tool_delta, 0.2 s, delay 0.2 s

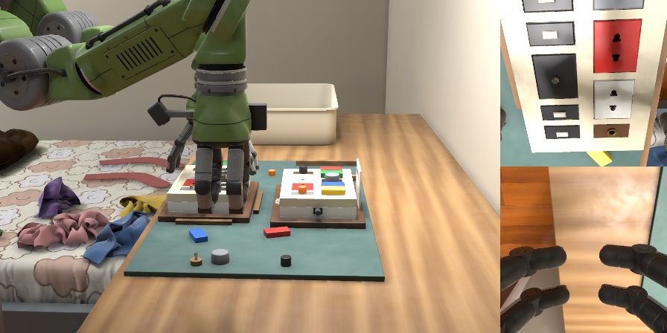R -36 281 812, 0 100 0, 8 0 100, 24, tips 18 -20 130, 18 20 130, -18 20 131, -18 -20 131. L -77 351 1270, 0 100 -1, -99 0 15, 126, tips 18 79 144, 18 -78 144, -18 -78 144, -18 78 144. Base. Camera 430, 0 27 96, 100 2 0

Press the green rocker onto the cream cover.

R500500500500500500501t500500500i500500500m500500500r500500500 L472501494500500512500t500500500i500500500m500500500r500500500 B500500500
